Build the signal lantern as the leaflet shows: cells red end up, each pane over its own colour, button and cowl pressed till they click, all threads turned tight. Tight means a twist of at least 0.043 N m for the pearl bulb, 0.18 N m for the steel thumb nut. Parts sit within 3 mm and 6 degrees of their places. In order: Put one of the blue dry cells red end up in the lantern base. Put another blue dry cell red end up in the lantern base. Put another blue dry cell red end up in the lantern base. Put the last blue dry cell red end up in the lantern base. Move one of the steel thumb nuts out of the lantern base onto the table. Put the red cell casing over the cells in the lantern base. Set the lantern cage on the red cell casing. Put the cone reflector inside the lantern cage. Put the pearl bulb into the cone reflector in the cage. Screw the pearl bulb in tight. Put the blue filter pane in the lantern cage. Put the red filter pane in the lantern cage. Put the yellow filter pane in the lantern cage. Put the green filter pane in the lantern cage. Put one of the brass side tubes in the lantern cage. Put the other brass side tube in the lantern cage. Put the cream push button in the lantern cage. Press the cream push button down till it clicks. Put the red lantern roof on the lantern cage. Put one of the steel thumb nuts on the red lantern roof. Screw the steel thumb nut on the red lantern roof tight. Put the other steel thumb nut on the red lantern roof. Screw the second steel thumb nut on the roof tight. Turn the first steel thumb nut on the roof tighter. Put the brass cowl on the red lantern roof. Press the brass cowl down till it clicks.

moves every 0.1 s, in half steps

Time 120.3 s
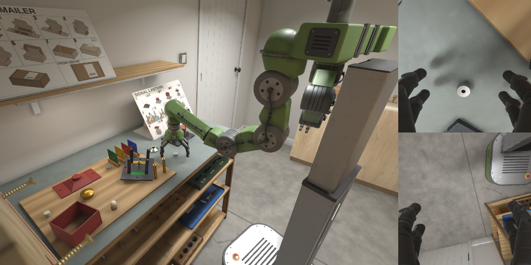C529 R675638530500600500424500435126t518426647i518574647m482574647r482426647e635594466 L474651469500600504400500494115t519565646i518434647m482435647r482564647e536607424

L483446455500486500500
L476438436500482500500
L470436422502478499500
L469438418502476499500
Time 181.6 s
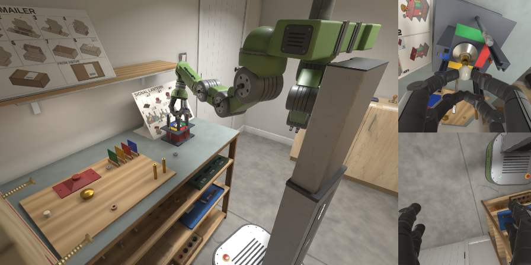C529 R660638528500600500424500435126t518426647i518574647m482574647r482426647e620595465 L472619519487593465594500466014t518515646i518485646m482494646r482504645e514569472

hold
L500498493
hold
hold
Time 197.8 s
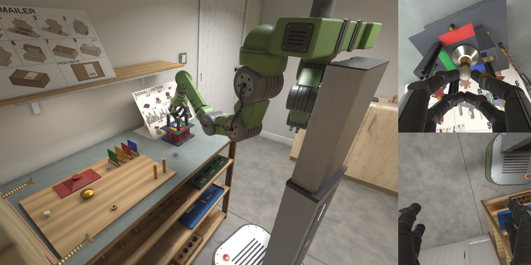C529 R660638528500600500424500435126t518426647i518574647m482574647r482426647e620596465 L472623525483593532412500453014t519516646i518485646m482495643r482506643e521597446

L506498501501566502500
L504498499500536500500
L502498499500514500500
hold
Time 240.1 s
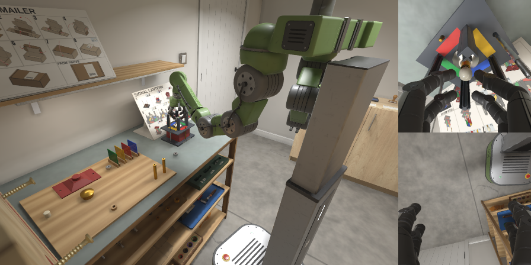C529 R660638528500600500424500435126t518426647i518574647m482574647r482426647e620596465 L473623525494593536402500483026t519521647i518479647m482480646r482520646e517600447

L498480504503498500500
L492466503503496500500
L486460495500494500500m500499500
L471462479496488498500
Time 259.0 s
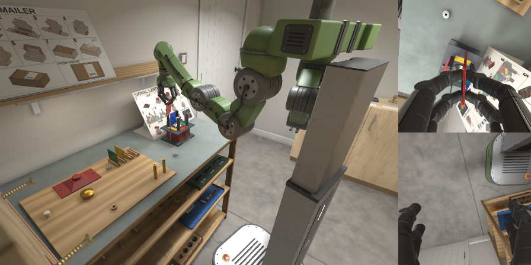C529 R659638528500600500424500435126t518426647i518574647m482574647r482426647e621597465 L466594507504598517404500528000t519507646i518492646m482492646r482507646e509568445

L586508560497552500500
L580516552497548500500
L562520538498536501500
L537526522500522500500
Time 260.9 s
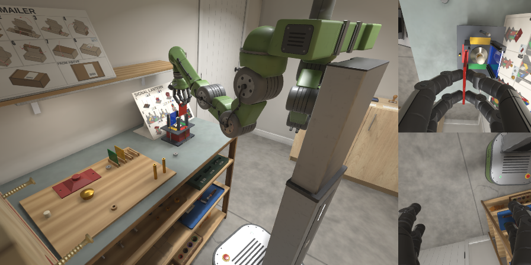C529 R660638528500600500424500435126t518426647i518574647m482574647r482426647e621597465 L481601517511599511418503557000t519507646i518492646m482492646r482507646e516569451

L500506497498500497500e497490502
L500508497e499498498
L500508497e499502498
Re500502500 L502508496e503500498
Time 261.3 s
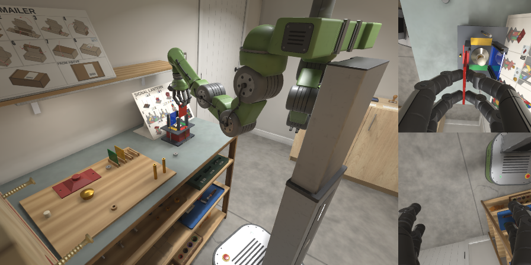C529 R659638528500600500424500435126t518426647i518574647m482574647r482426647e620596465 L481603517512599510418504557000t519507646i518492646m482492646r482507646e515568451

L502508496e502502499
Re501504502 L502508499e502500499
L499506498
L500502497
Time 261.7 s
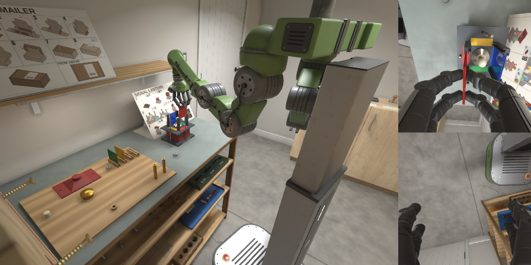C529 R660638528500600500424500435126t518426647i518574647m482574647r482426647e621597466 L481605517512599510418504557000t519507646i518492646m482492646r482507646e516568451

hold
hold
L500514497
L500532497
L502544499
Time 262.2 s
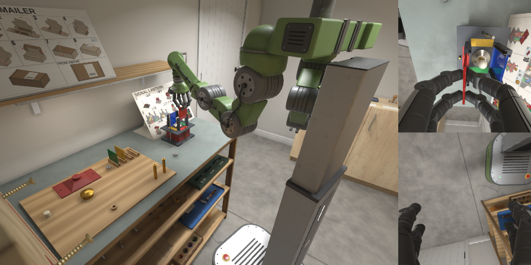C529 R660638528500600500424500435126t518426647i518574647m482574647r482426647e621597466 L481608517512599510418504557000t519507646i518492646m482492646r482507646e516570450

L502546499
L500546497
L500544497
L500536497
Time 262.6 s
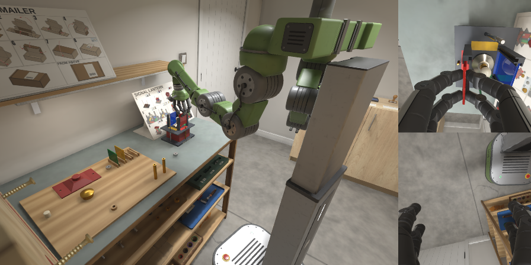C529 R659638528500600500424500435126t518426647i518574647m482574647r482426647e621597466 L481617517512599510418504557000t519507646i518492646m482492646r482507646e516577450

L500528497
L502516496
hold
hold
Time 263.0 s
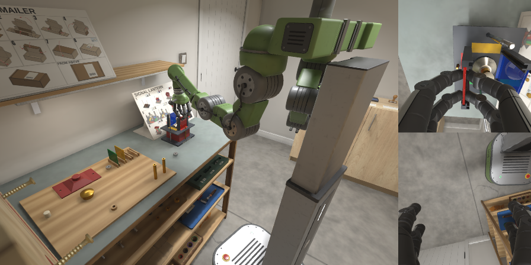C529 R660638528500600500424500435126t518426647i518574647m482574647r482426647e621597466 L482621517512599510418504557000t519508647i518492647m482492646r482507646e517580449

hold
Lt500493497i500510496m500510496r500491496
Lt500499500i500501500m500501500r500499500
Lt500501500i500499500m500499500r500501500
Lt500501500i500498500m500498500r500501500
Lt500502499i500498499m500498499r500502499
Lt500502499i500498499m500498499r500502499
Lt500504500i500497500m500497500r500504500
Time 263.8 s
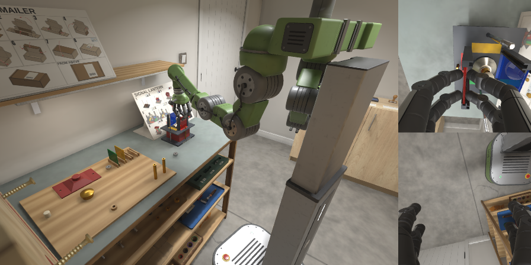C529 R660638528500600500424500435126t518426647i518574647m482574647r482426647e621597466 L482621517512599510418504557005t519511646i518489646m482489646r482510646e517580449

Lt500503500i500496500
hold
Lt500501500
L500492500m500499500r500501500
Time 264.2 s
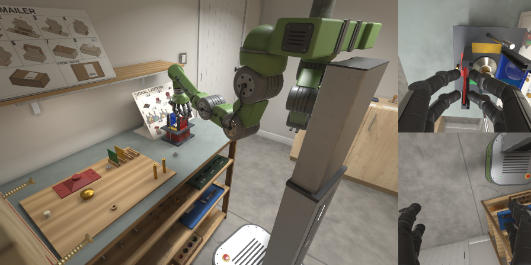C529 R660638528500600500424500435126t518426647i518574647m482574647r482426647e621597466 L482621517512599510418504557011t519513646i518486646m482487646r482513646e517580449

L500480500
L495468494500496500500
L485464481500490500500
L468466464501478502500
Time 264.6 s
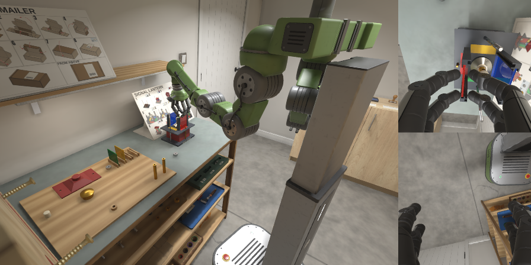C529 R660638528500600500424500435126t518426647i518574647m482574647r482426647e621597466 L479615515511599511415504553012t519513646i518486646m482486646r482513646e516577449

L448468446503464500500
L430472433503454500500
L418482427500448500500e473492465
L413496426500446500500e472498466
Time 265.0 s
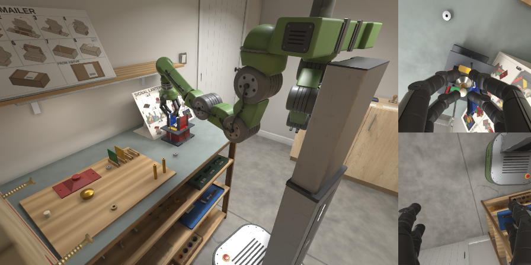C529 R660638528500600500424500435126t518426647i518574647m482574647r482426647e621597466 L464610502506599515402503522012t519513646i518486646m482486646r482513646e512576442

L412512429500446500500e471510469
L413522430500448503500
L413524430498448504500
L415528429500448503500
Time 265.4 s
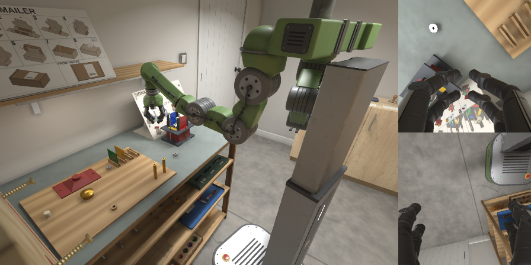C529 R659638528500600500424500435126t518426647i518574647m482574647r482426647e621597466 L446615488499599516401502484012t519513646i518486646m482486646r482513646e506579436

L415532429498448501500
L413530430500448503500
L415530432500448503500
L416530431500448503500
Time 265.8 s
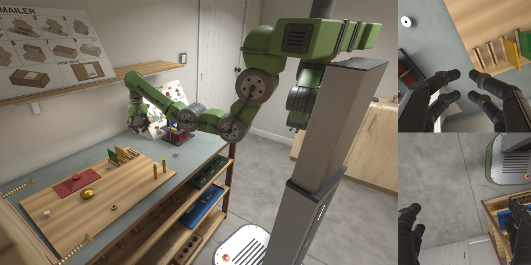C529 R659638528500600500424500435126t518426647i518574647m482574647r482426647e621597466 L428622474493599514414502449012t519513646i518486646m482486646r482513646e498583432

L416530431498448501500
L421528434498450501500
L429526441500456503500
L443524453498466504500
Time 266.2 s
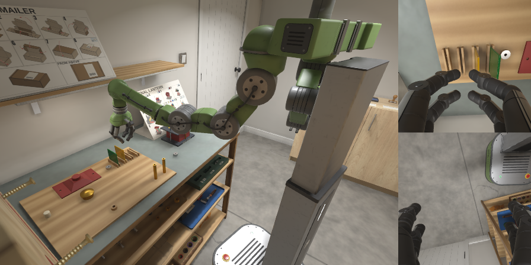C529 R659638528500600500424500435126t518426647i518574647m482574647r482426647e621597466 L411628461489599511435501424012t519513646i518486646m482486646r482513646e489584428

L464522470500478503500
L483518485500488503500
hold
hold
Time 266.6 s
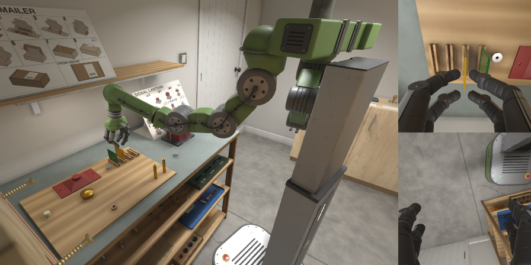C529 R659638528500600500424500435126t518426647i518574647m482574647r482426647e621597466 L407631458487599509442500419012t519513646i518486646m482486646r482513646e487584426

hold
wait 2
L503498500
L504498502
hold
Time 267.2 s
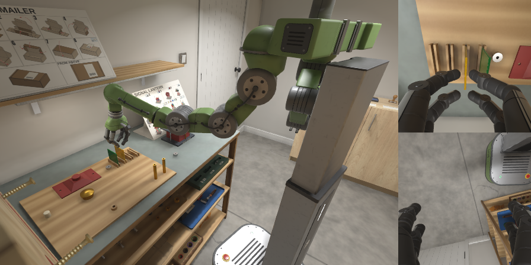C529 R659638528500600500424500435126t518426647i518574647m482574647r482426647e621597466 L408631458487599509441500419012t519513646i518486646m482486646r482513646e487584427

hold
hold
L502514499e497516502
L502532499500498500500e498522501
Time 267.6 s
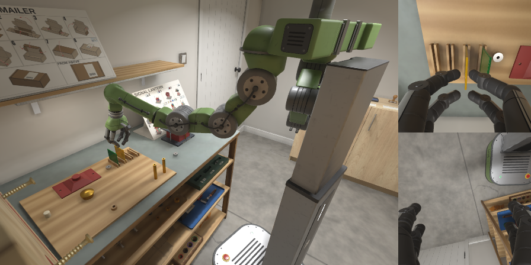C529 R659638528500600500424500435126t518426647i518574647m482574647r482426647e621597466 L408632458487599509441500419012t519513646i518486646m482486646r482513646e487585427

L503540498
L502530499
L503520498
L502504499500500500500
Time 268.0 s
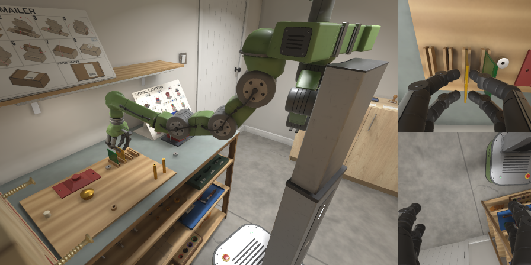C529 R659638528500600500424500435126t518426647i518574647m482574647r482426647e621598466 L408639458487599509442500419012t519513646i518486646m482486646r482513646e487589426

hold
hold
Lt500498500i500502500m500502500r500498500
Lt500495500i500504500m500504500r500496500
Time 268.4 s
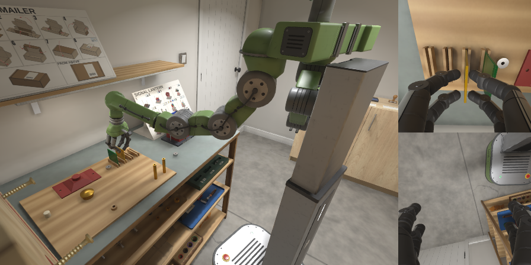C529 R659638528500600500424500435126t518426647i518574647m482574647r482426647e621598466 L408639458487599509442500419010t519512646i518487646m482487646r482513646e487589426

Li500504500
L504498499t500495500i500505500m500504500r500496500
Lt500495500i500505500m500504500r500496500
Lt499500500i500505500m500505500r500496500
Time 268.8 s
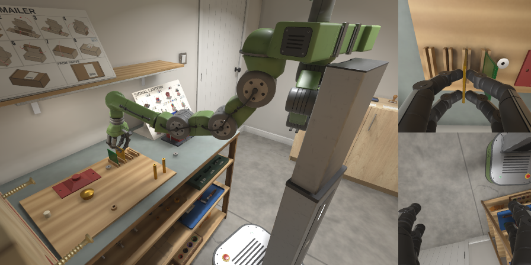C529 R659638528500600500424500435126t518426647i518574647m482574647r482426647e621598466 L408639458487599509442500419001t518508647i518491647m482490647r482508647e488589426

Lt500501500i500500499m500499500r500496500
Lt500495498i500505498m500505498r500496498
Lt500489495i500512494m500512494r500489494
Lt500485493i500520490m500520490r500482490
L502498499t500486493i500521489m500521489r500482490
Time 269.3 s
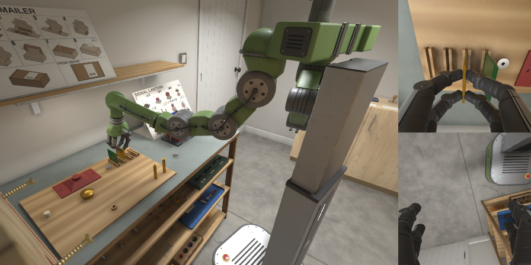C529 R659638528500600500424500435126t518426647i518574647m482574647r482426647e621598466 L408639458487599509442500419000t518507646i518492646m482491646r482506646e488589426

Li500520490m500520490r500483491
hold
hold
L502480499
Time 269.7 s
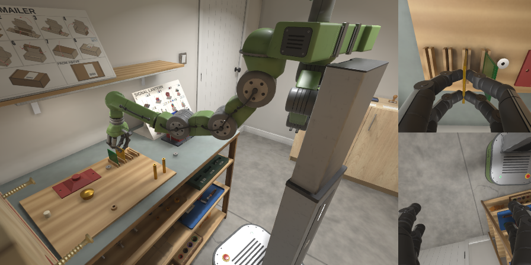C529 R659638528500600500424500435126t518426647i518574647m482574647r482426647e621598466 L408639458487599509442500419000t518507646i518492646m482492646r482506646e487589426

L503460500
L510446507
L522446519
L541446537
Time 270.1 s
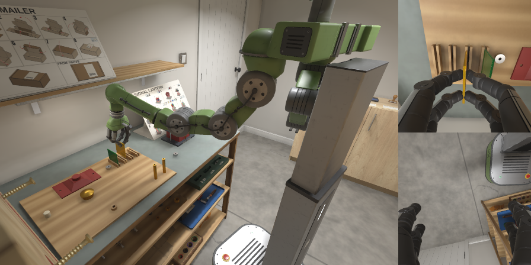C529 R659638528500600500424500435126t518426647i518574647m482574647r482426647e621598466 L409630460487599509442500418000t518507646i518492646m482492646r482506646e488586427

L559444553
L569444563
L571442566
L573442568499500498500
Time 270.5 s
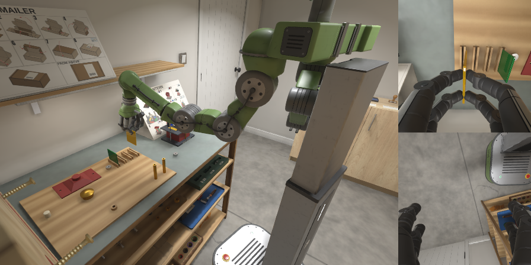C529 R659638528500600500424500435126t518426647i518574647m482574647r482426647e621598466 L422619472487599509442500418000t518507646i518492646m482492646r482506646e494585433

L573444568
L571444566
L571442566
L571442566
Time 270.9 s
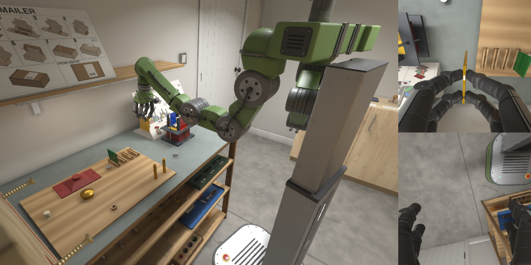C529 R659638528500600500424500435126t518426647i518574647m482574647r482426647e621598466 L436607486487599509442499418000t518507646i518492646m482492646r482506646e501579439

L573442568500498497500
L574444567
L574448567
L575460568
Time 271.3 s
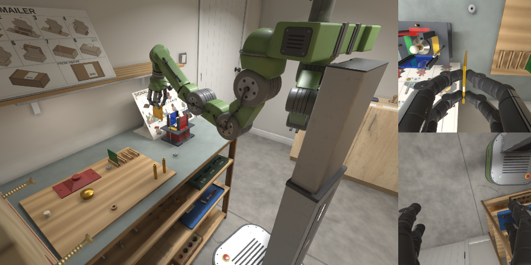C529 R659638528500600500424500435126t518426647i518574647m482574647r482426647e621598466 L451596500488599508443500418000t518507646i518492646m482492646r482506646e507571446

L574474567500500500500
L569500560
L556520550501500502500
L536532530
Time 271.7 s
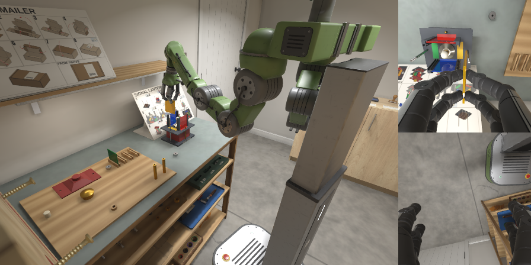C529 R660638528500600500424500435126t518426647i518574647m482574647r482426647e621598466 L465595513487599508443499418000t518507646i518492646m482492646r482506646e513571453

L517532512
L506522501
L500508497502500499500t500486493i500520489r500484492
L500498497
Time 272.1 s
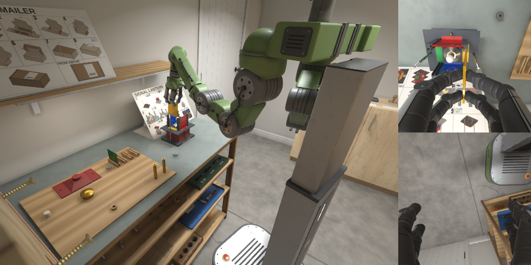C529 R659638528500600500424500435126t518426647i518574647m482574647r482426647e621598466 L468600515487599509443500418000t518507646i518492646m482492646r482506646e514575453

hold
hold
hold
L499500496
hold
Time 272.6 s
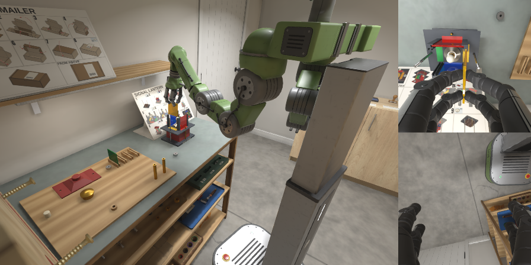C529 R660638528500600500424500435126t518426647i518574647m482574647r482426647e621598466 L468600515487599509443500418000t518507646i518492646m482492646r482507646e514575453

hold
hold
hold
L500498497502500499500
L500500497503500498500
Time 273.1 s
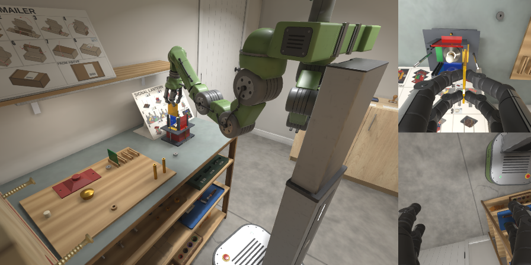C529 R660638528500600500424500435126t518426647i518574647m482574647r482426647e621598466 L467600514487599509443501418000t518507646i518492646m482492646r482507646e514576453

L501502494505498496500
L501506494505498496500e498504494
L500506497e499502496
L500508497e500502497
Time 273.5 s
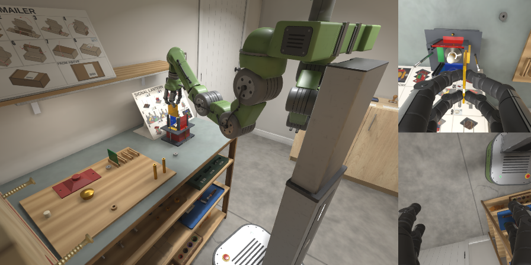C529 R659638528500600500424500435126t518426647i518574647m482574647r482426647e621597466 L467601514490599512444504417000t518507646i518492646m482492646r482507646e514576452

L500508497e500504497
L502508499e500502497
L500508497e502500496
Re500500500 L500508497e502500496
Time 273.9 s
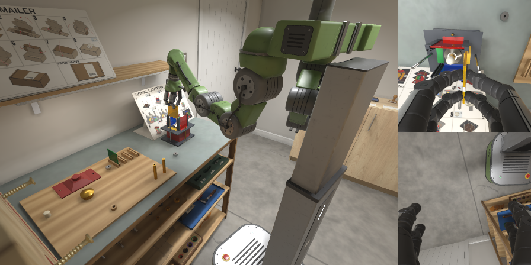C529 R659638528500600500424500435126t518426647i518574647m482574647r482426647e621597466 L467603514490599512444504417000t518507646i518492646m482492646r482507646e514577451

L500504497
hold
hold
L502514499
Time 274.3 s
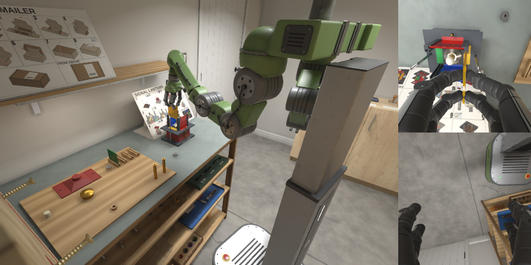C529 R660638528500600500424500435126t518426647i518574647m482574647r482426647e621597466 L467604514490599512444504417000t518507646i518492646m482492646r482507646e514577451

L500532497
L502544496
L500546497
L502546499
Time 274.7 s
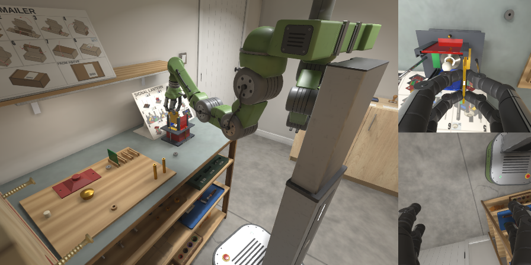C529 R659638528500600500424500435126t518426647i518574647m482574647r482426647e621597466 L467613514490599512444504417000t518507646i518492646m482492646r482507646e515583450

L502544499i500521489m500519491r500485493
L503538498
L500528497
L500514497
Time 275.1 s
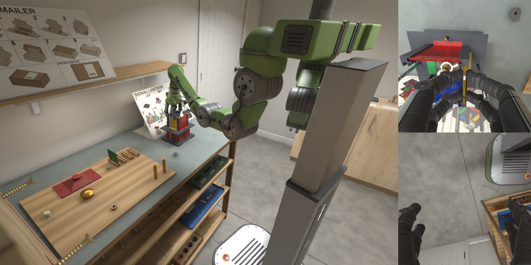C529 R659638528500600500424500435126t518426647i518574647m482574647r482426647e621597466 L467621514490599512444504417000t518507646i518492646m482492646r482507646e516588449

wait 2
Lt500489495i500516493m500514494r500488495
Lt500496498i500506498m500505498r500496498
Lt500501500i500499500m500499500r500501500
Lt500501500m500499500r500501500
Lt500502500i500498500m500498500r500501500
Lt500502500i500498500m500498500r500502500
Lt500504499i500496499m500496499r500504499
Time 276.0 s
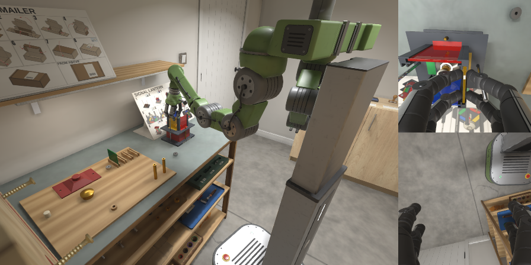C529 R660638528500600500424500435126t518426647i518574647m482574647r482426647e621597466 L467621514490599512444504417004t518510647i518490647m482489647r482509646e516589449

Lt500504500i500497500
Lm500498500r500503500
Lr500502501
Li500499500
